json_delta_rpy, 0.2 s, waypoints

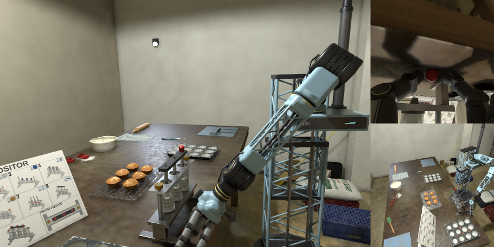R 599 -609 23, -1 -64 -77, 100 -2 0, 29, tips 0 -28 176, 30 125 157, 0 24 177, -30 125 157. Base. Camera 1363 -534 566, -98 -9 -20, -9 100 -3

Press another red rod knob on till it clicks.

{"arm": {"position": {"x": 1.3, "y": -0.5, "z": -1.4}, "grip": 0.22, "thumb": {"thumb_x": 0.0, "thumb_y": 1.1, "thumb_z": 0.0}, "index": {"index_x": 0.0, "index_y": -0.8, "index_z": -0.2}, "middle": {"middle_x": 0.0, "middle_y": 4.1, "middle_z": 2.1}, "ring": {"ring_x": 0.0, "ring_y": 0.1, "ring_z": -0.1}}, "base": {"forward": -0.1, "left": 0.0, "turn_left": 0.0}}
